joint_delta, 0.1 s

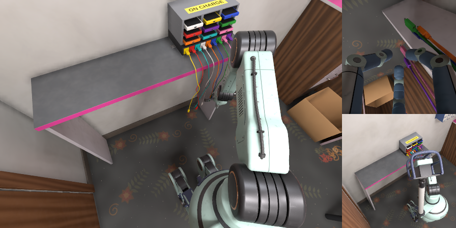R joints 32 63 98 4 -16 12, 420 -344 523, 30 -32 -90, 62 -65 44, 26, tips 0 -21 147, 18 11 146, -18 10 146. Torso joints 158. Base. Head -25 62. Camera 40 183 1389, 43 -20 -88, -42 -91 0

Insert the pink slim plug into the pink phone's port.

R503524458494517505500i501501500m500500500 B500500500 E501499
